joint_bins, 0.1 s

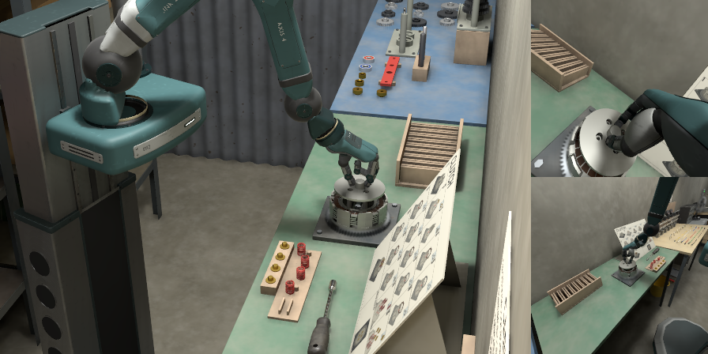R joints -36 40 126 -24 17, 445 311 110, -6 17 -98, 92 39 1, 7, tips 16 32 124, 15 63 125, 7 45 63. Torso joints 774. Base. Camera 1182 -1097 1041, -50 71 -50, 83 56 -2

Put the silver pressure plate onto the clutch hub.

128 130 127 127 128 0 128 128 128 128 128 128 128 128 128 128 128 128 128
